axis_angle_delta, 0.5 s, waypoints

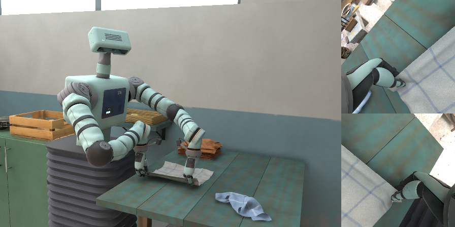R 301 -48 825, 8 61 -79, -10 -78 -62, 0, tips 11 33 106, 18 41 105, 3 42 106. L 511 -51 827, -2 50 -87, -5 87 50, 0, tips 12 -33 106, 19 -42 106, 2 -43 107. Base. Camera 926 -1256 1324, -39 91 -16, 92 40 3

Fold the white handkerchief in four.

right position: 0.0 0.0 0.0; gripper: 2.4; thumb: 0.2 -1.1 -0.2; index: 0.0 1.7 0.0; middle: 0.0 1.5 -0.1
left position: 0.0 0.0 0.0; rotation: -0.95 0.31 -0.01 0.5; gripper: 2.4; thumb: 0.1 1.1 -0.1; index: -0.1 -1.6 0.1; middle: 0.2 -1.4 -0.1
base: 0.0 0.0 0.0
